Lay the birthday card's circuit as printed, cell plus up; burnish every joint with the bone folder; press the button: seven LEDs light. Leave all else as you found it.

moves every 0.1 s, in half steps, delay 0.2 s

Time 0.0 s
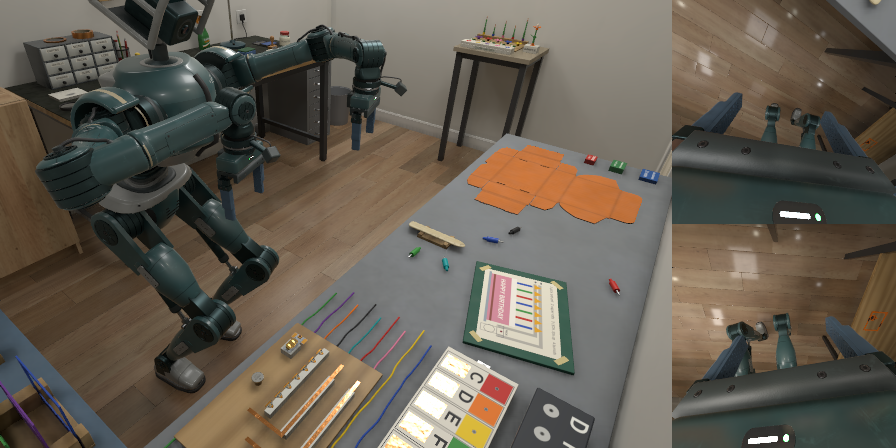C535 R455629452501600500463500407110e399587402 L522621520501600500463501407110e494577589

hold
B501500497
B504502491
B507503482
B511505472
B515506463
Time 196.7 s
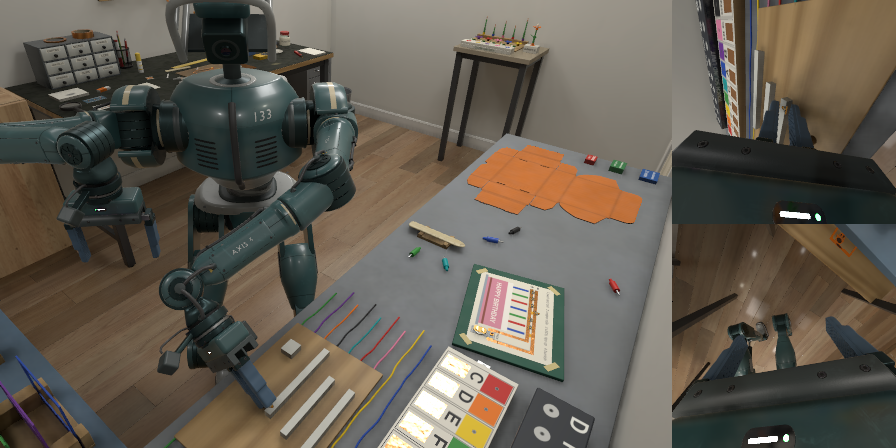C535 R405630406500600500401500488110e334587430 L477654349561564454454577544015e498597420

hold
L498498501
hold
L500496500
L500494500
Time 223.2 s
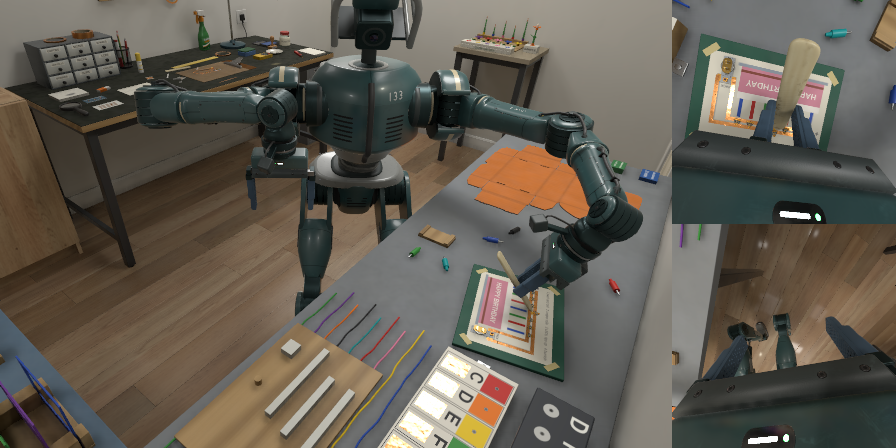C535 R474629449500600500400500498110e406587480 L592646407459589519542500591023e628593470

hold
hold
hold
hold
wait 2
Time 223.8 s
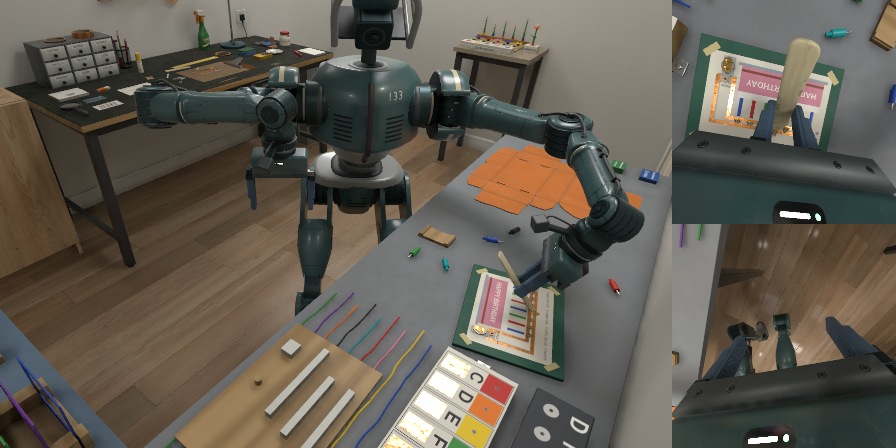C535 R474629449500600500400500498110e406587480 L593646407459589519542500591023e628594470

hold
hold
L503504497
hold
L506502498
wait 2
L502500499
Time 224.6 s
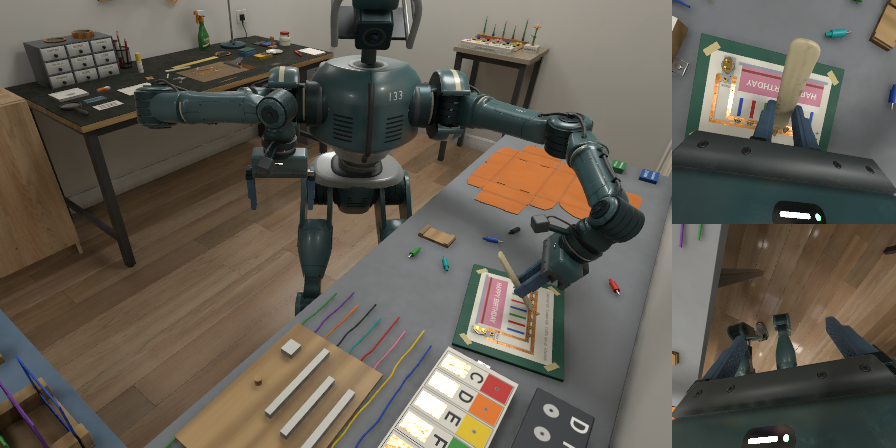C535 R474629449500600500400500498110e406587480 L593646407459589519542500591023e628594470

hold
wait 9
L502498499
hold
hold
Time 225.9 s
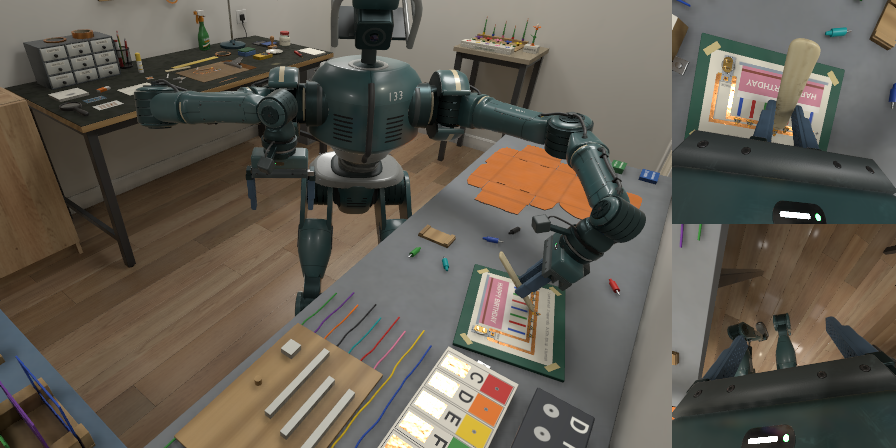C535 R474629449500600500400500498110e406587480 L593646407459589519542500591023e628594470

L502498499
hold
L502498499
hold
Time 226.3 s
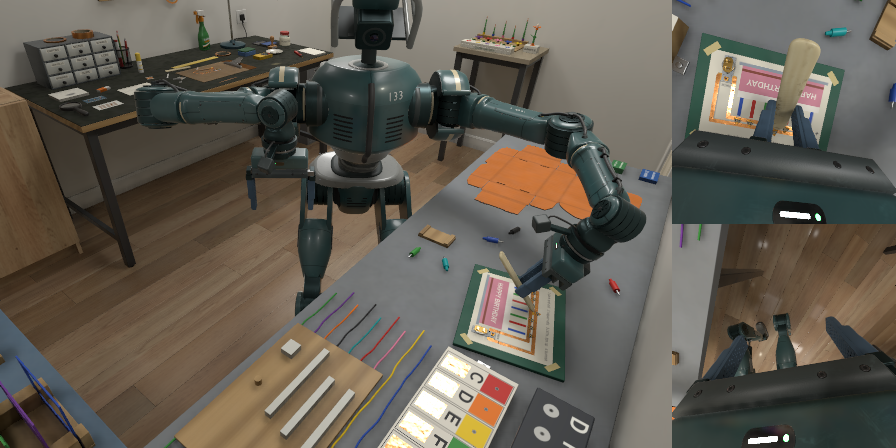C535 R474629449500600500400500498110e406587480 L593646407459589519542500591023e628594470

hold
hold
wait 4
R516500495497498500460 L500496503500506500500
R534500488496494501460 L499494506500512500500
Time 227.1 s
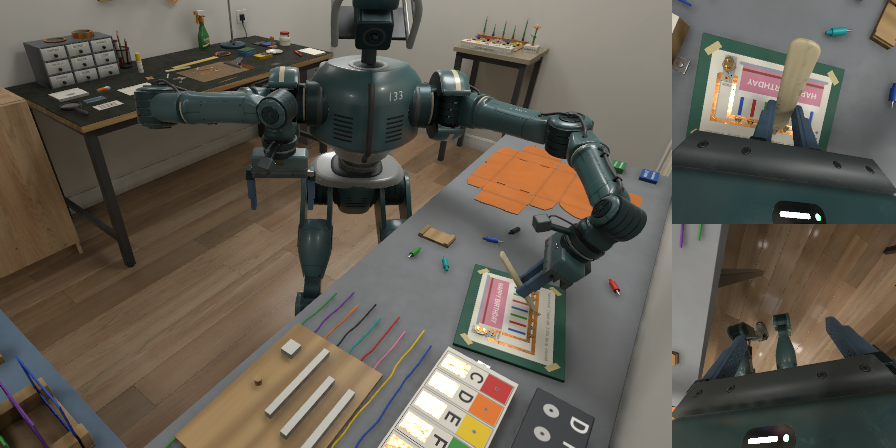C535 R474629449500600500400500498110e406587480 L593646406459589519542500591023e628593470

R555500479493490501460 L501496507500518500500
R574500471490486498460 L503500507500522500500e488496492
R591500466488484497460 L505502509501528502500e483498488
R601500463486482498460 L506500511500532500500e484498490
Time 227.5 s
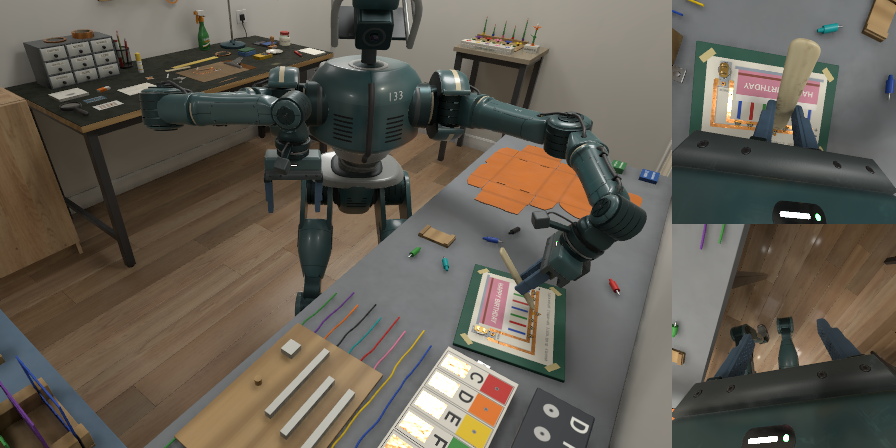C535 R483630446500600496400500493083e411586475 L593645408461589523551501586023e627593469

R605500462486482498460 L505502509500530500500e485502491
R605500462486482496460 L506500508500524500500e488498492
R604500460486482496460 L502500506500518500500
R602502462486482496460 L501500504500512500500
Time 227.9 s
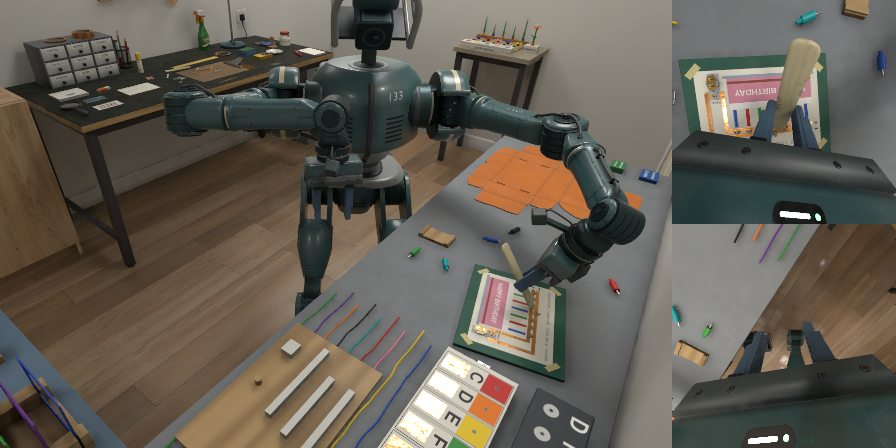C535 R504629438503599486402500480047e427583463 L595645409466589531568501573023e624593467

R605502462485482494466 L501500502500506500500
R604500460485482494500
R603498459485482494500
R604500460485480494500
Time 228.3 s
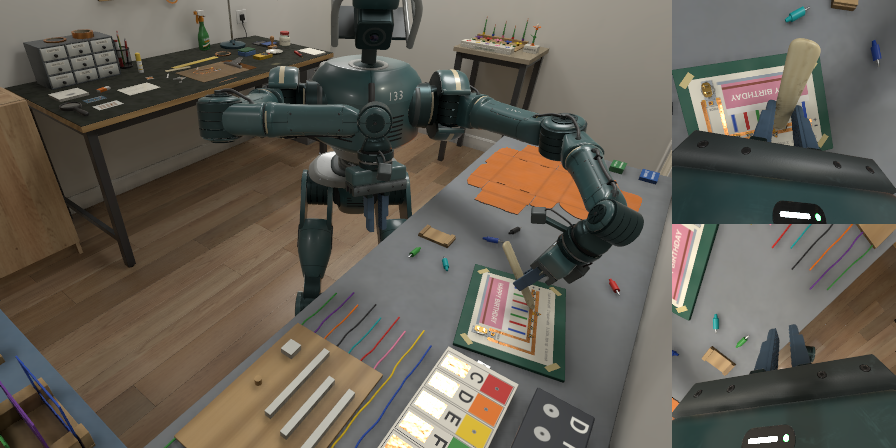C535 R526630430508597477405500467011e445582455 L595645410469589533573500568023e622593466

R602500462487480493500
R604502460487482493500
R604502460487482493500
R602508462487480493500
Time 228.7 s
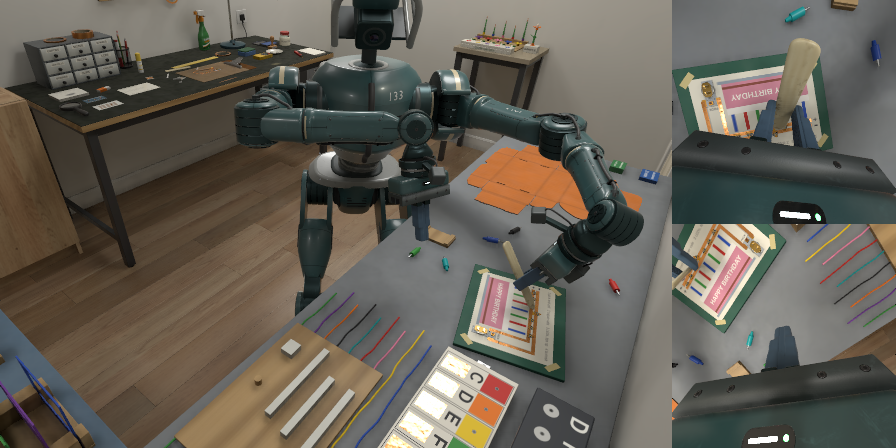C535 R548630422516594470411500454000e464583452 L595645410469589533573500568023e622593466

R594530463486478488500
R579554467484476487500
R554572477486478488500
R528576487488482492500
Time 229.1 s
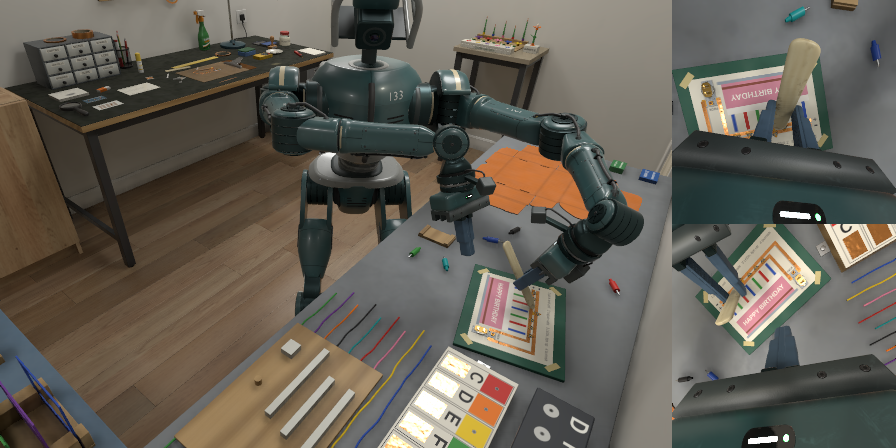C535 R569634414526590464419500442000e481587453 L595645410469589533573500568023e622593466

R509562495492488493500
R502542499496492495500
R499522498497496497500
hold
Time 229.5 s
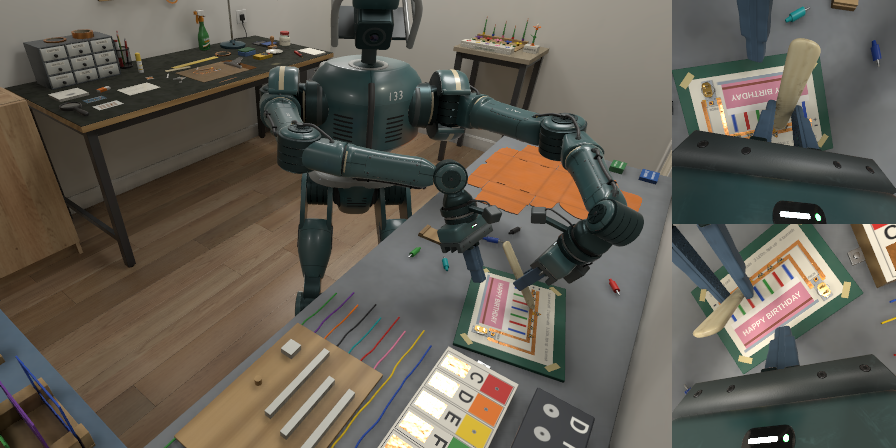C535 R575648412535585461426500433000e483596453 L595645410469589533573500568023e622593466

hold
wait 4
R499512498
R497522497
R496528495
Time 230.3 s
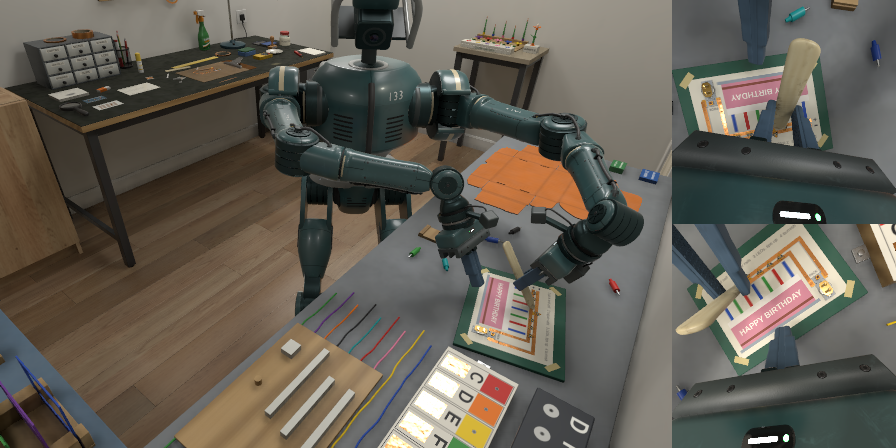C535 R575650412536585461427500432000e482598452 L595645410469589533573500568023e622593466

R496524495
R497518497
R500512500
R500510500
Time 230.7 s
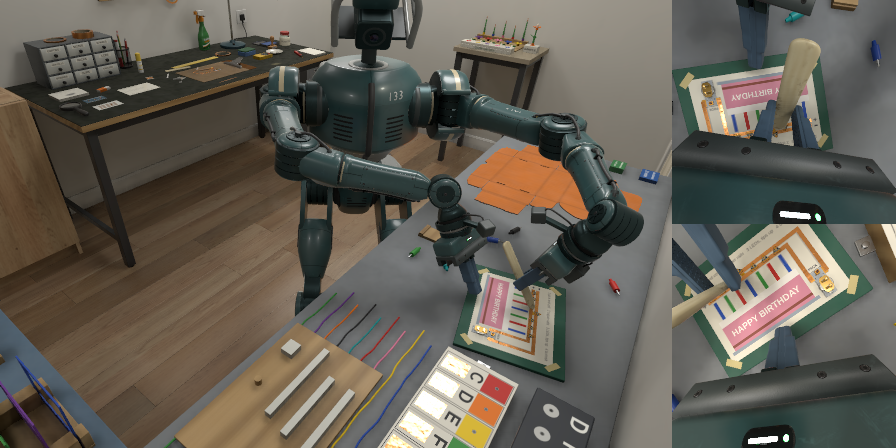C535 R574655411536585461427500432000e482601452 L595645410469589533573500568023e622593466

R502510499
R502512499
R502514499
R502516499
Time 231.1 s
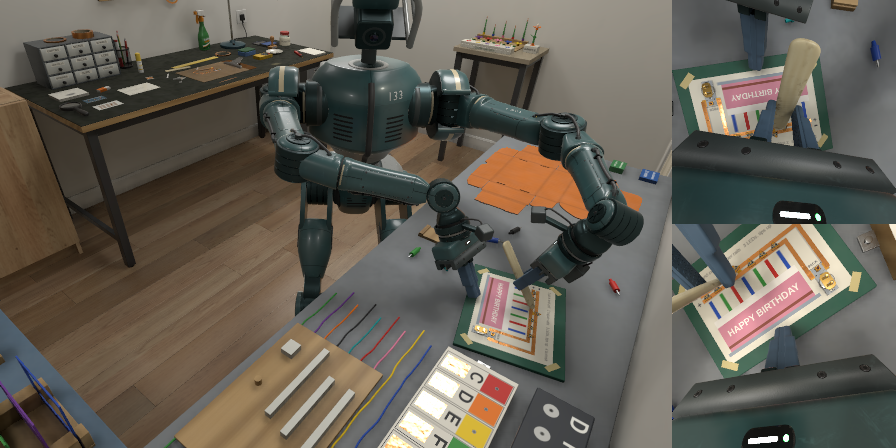C535 R574656411536585461427500432000e482602452 L595645410469589533573500568023e622593466

L502502499
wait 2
L502504499
L502508499
L502508499
L502506499
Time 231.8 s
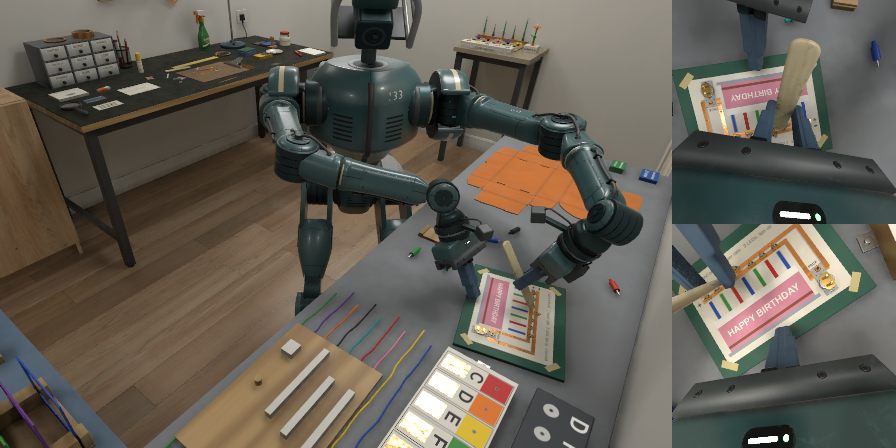C535 R574656411537584460427500432000e482602452 L595646410469589533573500568023e622593466

L503504497
L503504495
L503504495
L503504495
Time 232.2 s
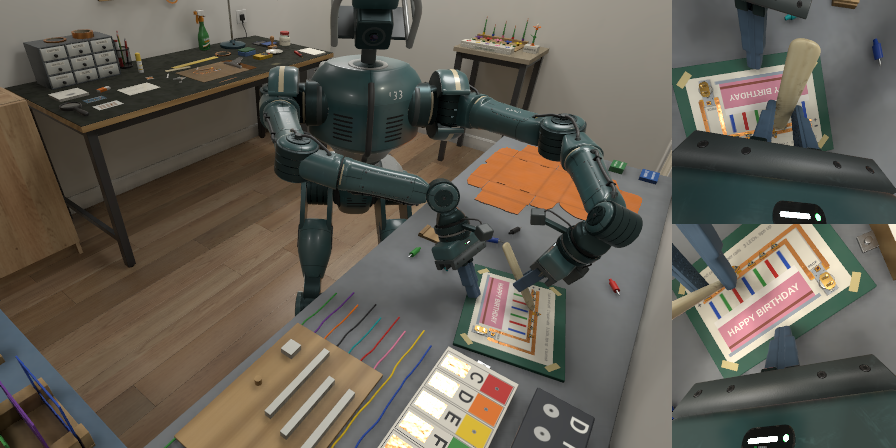C535 R574656411537584460427500432000e482602452 L595646410469589533573501568023e623593466

hold
L502504496
L503504495
L503504495500502500500
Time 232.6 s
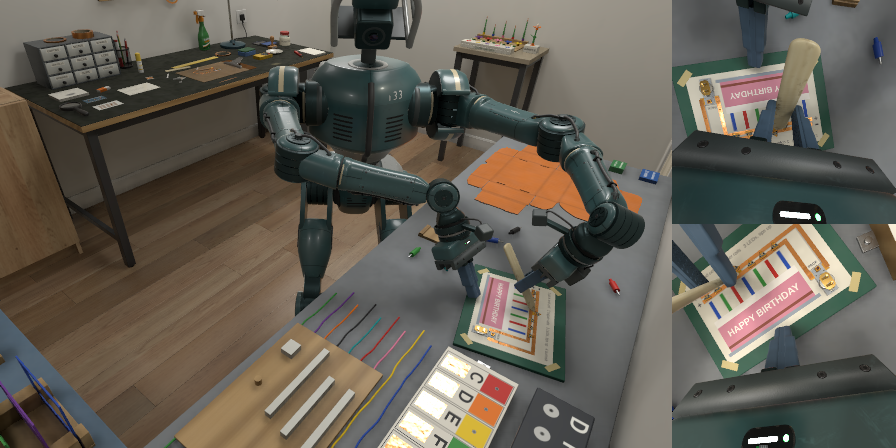C535 R574656411537584460427500432000e482602452 L596646410469589533573501568023e622594465

hold
hold
hold
hold
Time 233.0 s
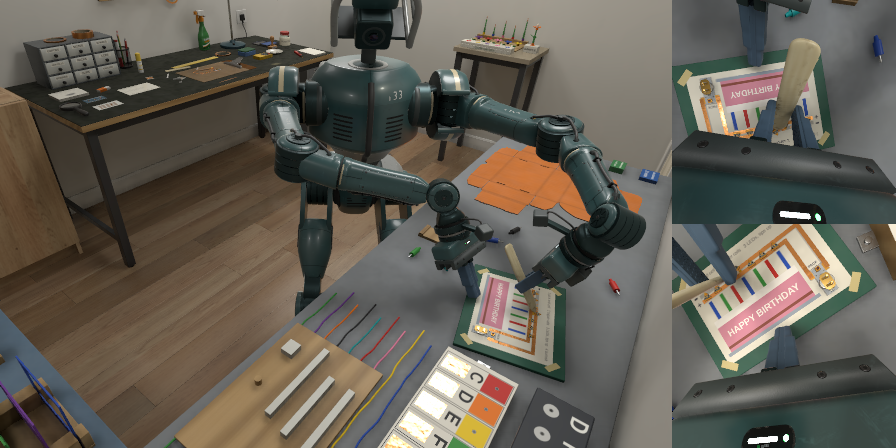C535 R574656411537584460427500432000e482602452 L596646409469589533574500567023e621594465

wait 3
L502502499
R502514499 L500500500
R502514499497500497500 L500498500
R502514499492500491500 L500496500
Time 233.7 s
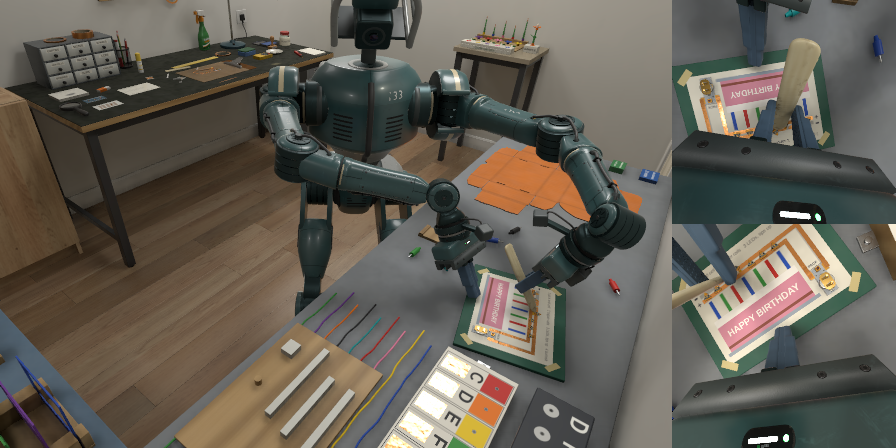C535 R574656411537584460427500432000e482602452 L596646409469589533574500567023e621594465

R500514500487498487500 L500496497
R500514500487498487500 L500498497
R500514500490500488500e485506497 L502500499497500497500
R500514500492500491500 L501500502492498493500
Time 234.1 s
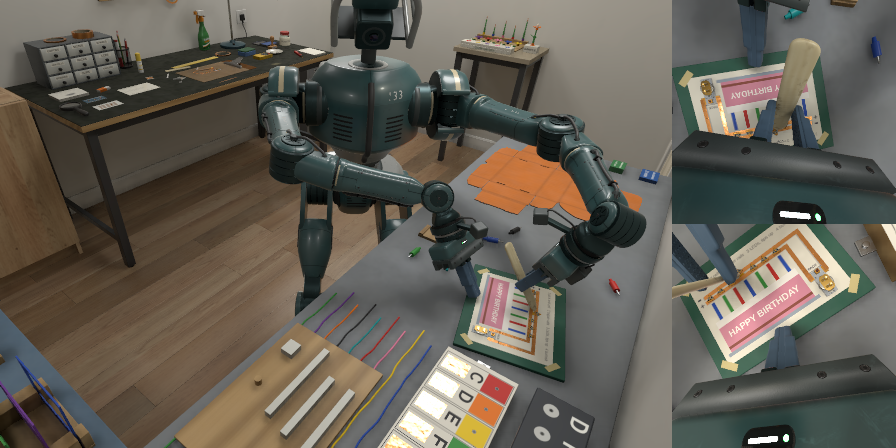C535 R574656411541579456427500432000e479602452 L596645409469589533574500567023e621593465

R500514500496500495500 L498504501488494489500
L494508502486490486500
L488512502483484483500
L486514501482480481500
